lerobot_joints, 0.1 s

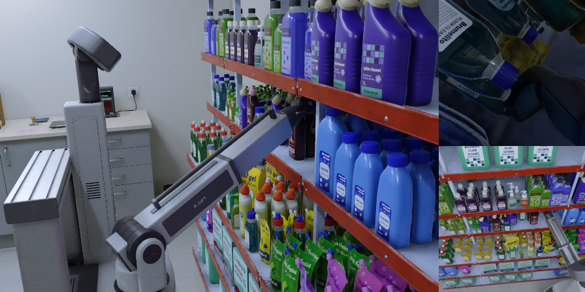R joints -21 115 235 -23 -31 -66, 880 240 510, 88 -47 -8, 47 88 0, 26, tips 15 24 122, 21 66 123, 4 66 123, -12 60 120, -28 66 108. Torso joints 513. Base. Camera 35 -1159 832, 21 94 -27, 97 -23 -4
{"j1.pos": -21.1, "j2.pos": 115.1, "j3.pos": 234.7, "j4.pos": -23.4, "j5.pos": -31.0, "j6.pos": -66.1, "grip.pos": 28, "thumb_x.pos": 15.0, "thumb_y.pos": 24.4, "thumb_z.pos": 121.7, "index_x.pos": 21.1, "index_y.pos": 66.1, "index_z.pos": 123.2, "middle_x.pos": 3.7, "middle_y.pos": 65.7, "middle_z.pos": 122.8, "ring_x.pos": -12.3, "ring_y.pos": 60.0, "ring_z.pos": 119.7, "little_x.pos": -28.0, "little_y.pos": 66.3, "little_z.pos": 107.8, "t1.pos": 513.1, "forward.pos": 0.0, "left.pos": 0.0, "turn_left.pos": 0.0}

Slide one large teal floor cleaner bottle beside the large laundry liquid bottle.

{"j1.pos": -21.1, "j2.pos": 115.1, "j3.pos": 234.5, "j4.pos": -23.3, "j5.pos": -31.0, "j6.pos": -66.2, "grip.pos": 10, "thumb_x.pos": 18.0, "thumb_y.pos": 52.4, "thumb_z.pos": 110.7, "index_x.pos": 20.1, "index_y.pos": 47.1, "index_z.pos": 118.2, "middle_x.pos": 4.8, "middle_y.pos": 56.1, "middle_z.pos": 119.7, "ring_x.pos": -12.3, "ring_y.pos": 59.5, "ring_z.pos": 119.7, "little_x.pos": -27.9, "little_y.pos": 61.0, "little_z.pos": 107.8, "t1.pos": 513.1, "forward.pos": 0.0, "left.pos": -0.1, "turn_left.pos": 0.0}
